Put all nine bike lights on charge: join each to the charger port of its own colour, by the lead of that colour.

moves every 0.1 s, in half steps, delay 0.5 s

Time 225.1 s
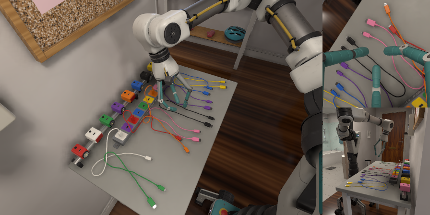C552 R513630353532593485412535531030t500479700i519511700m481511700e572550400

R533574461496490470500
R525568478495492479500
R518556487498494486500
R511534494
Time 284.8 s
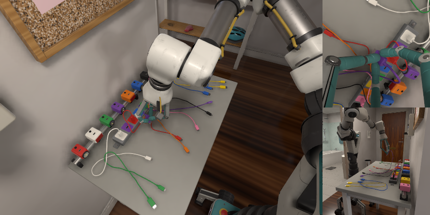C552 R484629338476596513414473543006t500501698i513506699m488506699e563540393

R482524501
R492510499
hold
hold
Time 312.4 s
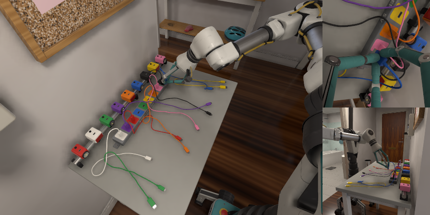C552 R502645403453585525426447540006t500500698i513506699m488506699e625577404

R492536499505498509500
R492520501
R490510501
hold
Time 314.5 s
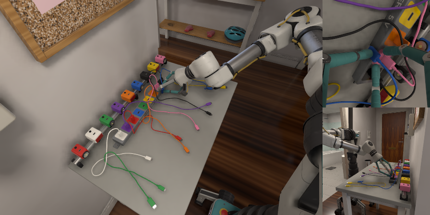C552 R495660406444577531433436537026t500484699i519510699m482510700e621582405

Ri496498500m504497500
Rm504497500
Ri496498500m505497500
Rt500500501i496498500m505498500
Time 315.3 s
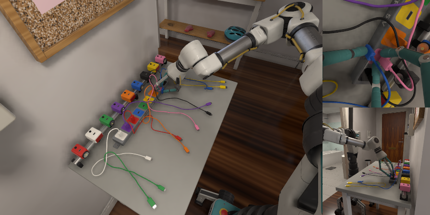C552 R493660407455586525425448541020t500476699i512507699m489506700e614579407

Ri496497500
Rt500509498i491495496m510495495
hold
Rm510496496
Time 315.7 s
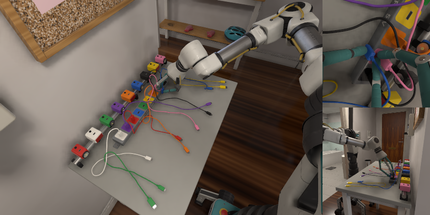C552 R493660407455586525425448541013t500475700i507504699m495503700e614579407

R500496498
hold
hold
hold
hold
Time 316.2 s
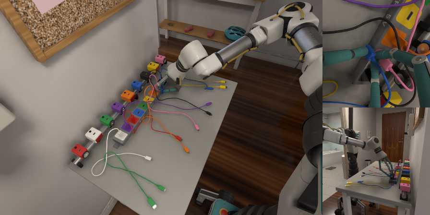C552 R494660407455586525425449541008t500478699i505501699m496500699e614579407

R502496498
hold
R505494495
R512486488500500498500
R523472478497500496500
R533454463495500493500i491497497m510496496
R539440448494500489500t500506498i490496496m512496495
R536434430491500483500t500507498i488496495m513495495e498472500
R529432419489500477500t500508498i487495495m514494494
R513434407486500476500t500509498i486494494m516493493
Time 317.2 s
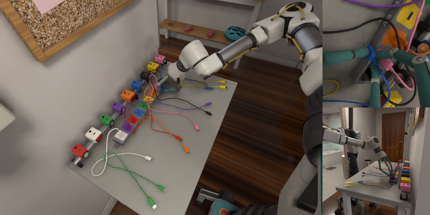C552 R494659407455586525425449541007t500480699i505501699m497500699e615579406

R498438401489500477500t500510497i484493493m517492492
R477448398491500483500t500511497i483492493m518491492
R457458399494500487500t500512497i481491492m520490491e400452505
R432474409495500491500t500513496i480491491m521490490e384458497
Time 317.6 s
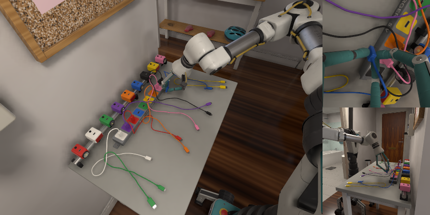C552 R501651399460589522422454543005t500481698i505501699m497500699e618577406

R412488426t500514495i479490490m523489489e379460491
R396506452495500493500t500515495i477489489m524488488
R390518478495500491500t500516495i476488488m525487487
R393530503493500491500t500517494i475487487m526486486
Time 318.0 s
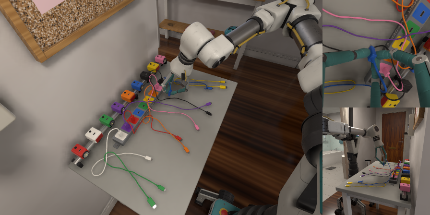C552 R502641383471594516417467545004t500482698i505501699m497500699e607569407

R401536516495500493500t500518494i473487486m528486485
R424538521t500519493i472486485m529485484
R444536520498498498500t500520493i471485485m530484484
R469524513t500521492i470485483m531483482
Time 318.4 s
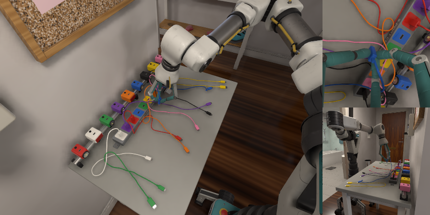C552 R489639370476596514416472546003t500483698i505501699m497500699e585562406

Rt500522492i468484482m532483481
R498500500i467483481m534482480
R502498498502500502500t500523491i466483480m535481479
Rt500525490i465482479m536481478
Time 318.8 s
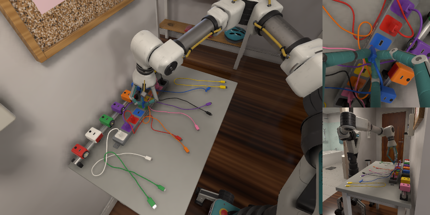C552 R472645371482598510414479547003t500483698i505501699m497500699e568563402

R502498498i464481478m537480477
Rt500526489i463481477m538479476
R499498496502502500500t500527489i462480476m539479475
R495502495504502499500t500528489i461479476m540478474e489494496
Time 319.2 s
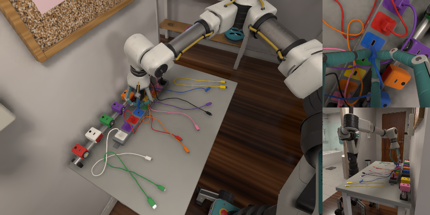C552 R468648373482598509414480547003t500484698i504500699m498500699e565565401

R491508491508504499500
R488514490512506496500
R488518488516508496500
R490522489518510495500
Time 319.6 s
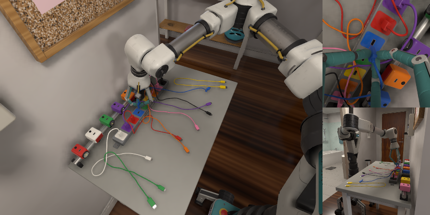C552 R468648373481598510414479547002t500484697i504501699m498500699e565565401

R492520489516508498500
R495516493514508498500
R499510496
R500506498
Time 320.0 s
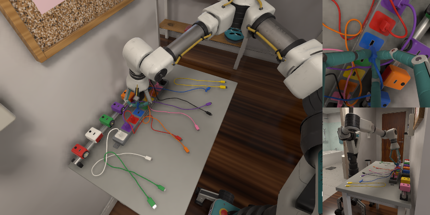C552 R467650373483597514415478547002t500485697i504501699m498500699e562564400

R500504500
R500504500
R500504500
R502506498
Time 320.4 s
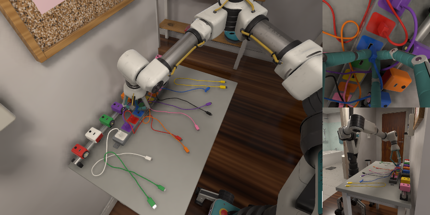C552 R466654372486596524417475550002t500485697i504501699m498500699e555564397

hold
R500504498
hold
hold
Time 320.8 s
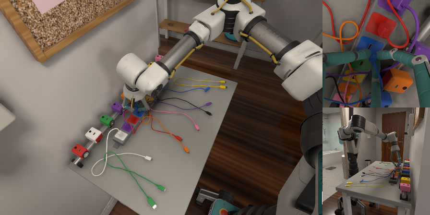C552 R465655372486596526417475550002t500485697i504501699m498500699e554565396

R502502498t500535484i452474466m549473464
R504504497t500537482i450473463m551471461
R503510495
R505516495t500536483i449472462
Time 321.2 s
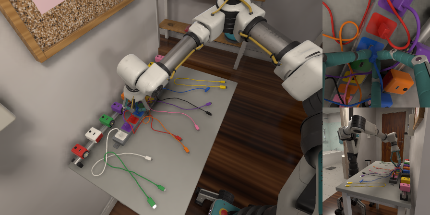C552 R466656372486596526417475550001t500485697i504501699m498501699e554565396

R507522493
R509526493
R509530493
R505528495m551469460
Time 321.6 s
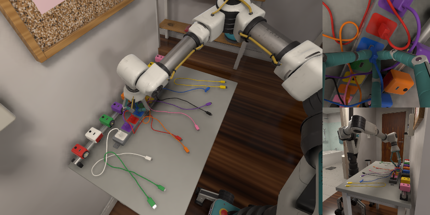C552 R466656372486596526417475550001t500486696i504501699m498501699e554566396

Rt500533485
R505520495
hold
hold
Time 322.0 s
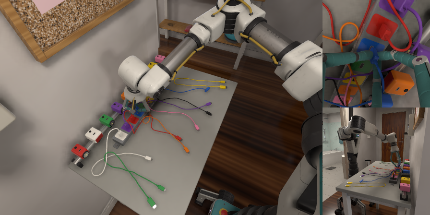C552 R466657372485595526417474550000t500488695i504503699m498503699e554566397

R505518495
R506514497i450470463m550469461
R502506500t500523492i463478476m537476474
R498496500t500505500i491494493m508493492
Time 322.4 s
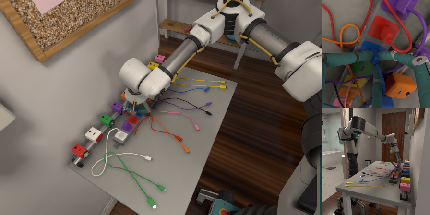C552 R466658372485595526418473550000t500489694i504503699m498503699e554567397

R496494501t500492504i512506500m486506499
Rt500490505i514507501m484507501
Rt500491504m484507502
R502494498i506504501m490505501
R502486498t500500499m494503501e500490498
R502478498t500502499m496502501
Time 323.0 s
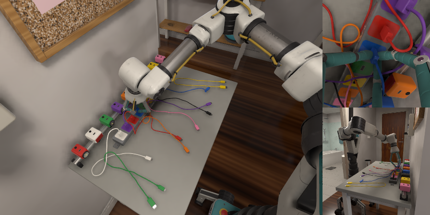C552 R466658372486596526417474550004t500487696i505504698m497504698e554567397

R503466495i501500500
R507454495m499501500
R516440496
R528428500m501500500
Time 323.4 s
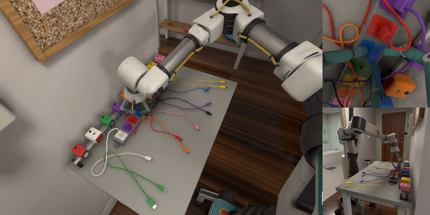C552 R466658372486596526417475550032t500477700i518511699m480511699e554567396

R553420506m502499500e555462516
R577422515497498496500i499500500m503498500
R594428523493496491500
R603442527488494484500
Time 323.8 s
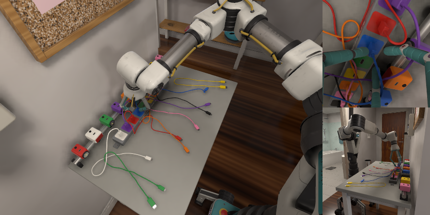C552 R466652372486596526417474550033t500479699i519511699m478512700e555564396

R606454531483492478500
R604462533482490474500
R604470533480490471500
R604476535480490471500e568502510
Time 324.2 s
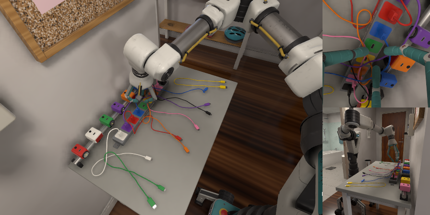C552 R475639374486596525417475550031t500479699i519511699m480511700e563558399

R606482535480490471500
R606486535482488470500
R606490535484488470500
R606496535483488468500
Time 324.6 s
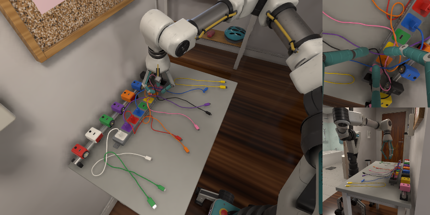C552 R494632379497599515412490547030t500479699i518511699m481511700e579556403

R606500535483490468500
R606504535483490468500
R606510535485490470500e549518501
R606514535485488470500
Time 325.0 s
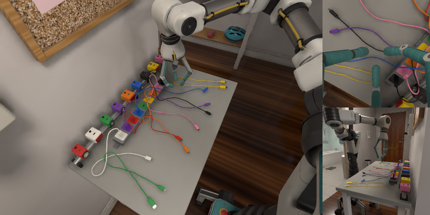C552 R513629385513599504409510541030t500479699i518511699m481511700e591557405

R604520535487488468500
R602526534487488468500e532518499
R600534534487488468500e528500496
R598540532487488468500e521486495
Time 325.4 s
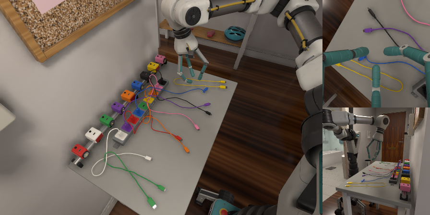C552 R533629392531595496411531533030t500479699i518511699m481511700e600561406

R595548531489490467500e514488496
R589558529489490469500e504500499
R574564526492490471500e494512503
R560566522495490477500e486516504
